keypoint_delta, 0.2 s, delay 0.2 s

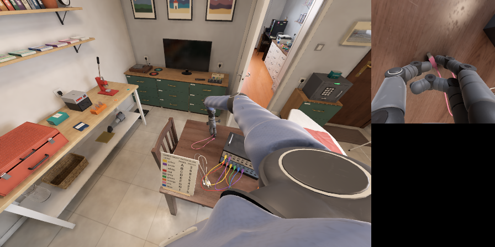R 262 972 855, 13 96 -24, 7 -26 -96, 0, tips 0 -14 169, 15 12 177, -15 -25 119. Base. Camera 1738, 0 69 72, 100 0 0

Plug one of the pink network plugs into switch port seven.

R501503500498501501498501501t500505496i500485494m500500500 B500500500
